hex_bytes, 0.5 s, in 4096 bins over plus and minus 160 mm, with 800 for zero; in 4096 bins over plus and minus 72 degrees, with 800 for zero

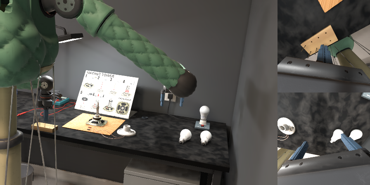R 233 459 1688, 0 100 0, 97 0 25, 110. L -485 590 1623, 0 100 0, 51 0 -86, 1. Base. Camera 659, 2 23 97, 100 -8 0

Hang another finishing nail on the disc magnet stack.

7FF7F97FA80080080000097D832544800800800FFF800800800
